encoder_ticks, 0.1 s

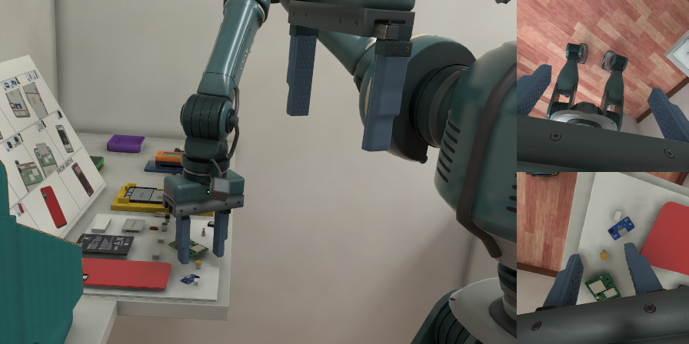R joints -33 132 8 128 -77 45 -47, 340 -311 38, 0 0 -100, 100 9 0, 48. L joints 127 16 -89 94 -53 98 -99, 353 8 322, 0 0 -100, 0 -100 0, 110. Torso joints 395. Camera 626 395 421, -44 -84 -31, -89 44 8
1670,3549,2135,3501,1173,2564,1512,48,3497,2233,1039,3118,1444,3167,922,110,395

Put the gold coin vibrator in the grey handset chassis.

1668,3550,2136,3501,1171,2562,1513,20,3497,2233,1039,3118,1444,3167,922,110,395
